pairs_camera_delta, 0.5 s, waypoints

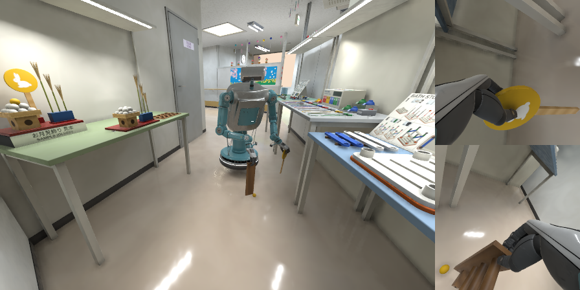R 298 164 1357, -3 92 38, 22 38 -90, 7, tips 15 32 125, 21 53 125, 4 55 125. L 721 83 1673, 36 69 63, -72 -23 66, 4, tips 15 -35 124, 21 -53 126, 4 -54 125. Base. Camera 1036, -1 -93 -37

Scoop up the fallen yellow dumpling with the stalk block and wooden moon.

R: position x=+62 y=+0 z=-1 rotation rx=-0.2 ry=-12.8 rz=-4.8 grip=-7 thumb thumb_x=+2 thumb_y=+19 thumb_z=-6 index index_x=-1 index_y=-11 index_z=-5 middle middle_x=+0 middle_y=-5 middle_z=-2 | L: position x=+0 y=+0 z=+0 grip=-4 thumb thumb_x=+1 thumb_y=-15 thumb_z=-5 index index_x=-1 index_y=+10 index_z=-4 middle middle_x=+0 middle_y=+5 middle_z=-2 | base forward=+0 left=+0 turn_left=+0.0
